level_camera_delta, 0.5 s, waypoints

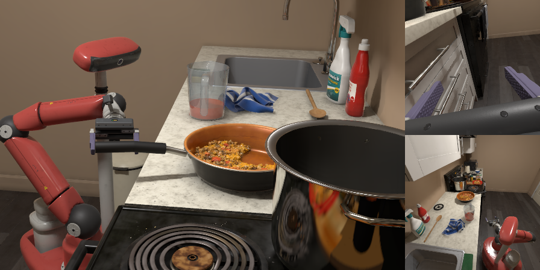R -233 533 1226, 16 29 -94, -98 -4 -18, 110. Camera 1360, 1 37 93, 100 -3 0

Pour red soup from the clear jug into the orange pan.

R500484500
